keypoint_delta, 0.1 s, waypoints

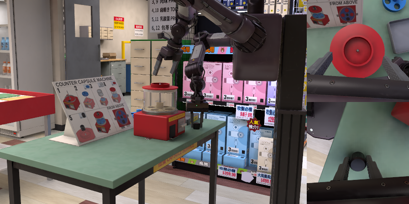R 225 401 1719, 0 100 -1, -100 0 1, 35. L 51 118 1588, -32 90 29, 68 0 73, 110. Base. Camera 420, 0 16 99, 100 -1 0

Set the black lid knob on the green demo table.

R500500500513500500488500499 L499501499 B500500500
